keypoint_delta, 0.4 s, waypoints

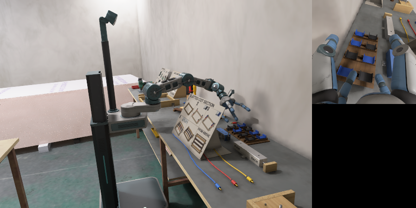R 494 494 1436, 23 60 -76, -88 46 9, 132, tips 0 -93 157, 93 0 158, 0 58 157, -41 0 157. Base. Camera 597, -2 25 97, 100 7 0

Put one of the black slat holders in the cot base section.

R494543496507498503499501499t500500500i500500500m500501500r499500501 B500500500
